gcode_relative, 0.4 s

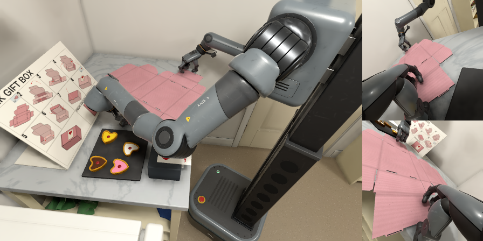R 535 -249 3, 7 6 -100, 68 73 9, 30, tips 16 14 109, 27 77 109, 6 44 75, -13 40 67. L 524 234 4, 0 -10 -100, 3 99 -10, 31, tips 17 -13 109, 27 -77 109, 6 -44 75, -13 -40 67. Base. Camera 33 660 646, 35 -61 -71, -84 -55 6

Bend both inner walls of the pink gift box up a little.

T1 G91 G1 X-0.2 Y-0.1 Z12.3 A-0.7 B0.0 C-0.1 S26.1
T1 M100 (thumb) 1.4 1.6 -0.8
T2 G91 G1 X0.1 Y0.6 Z11.3 A0.7 B0.0 C-0.1 S15.1
T2 M100 (thumb) 0.2 -1.0 -0.6
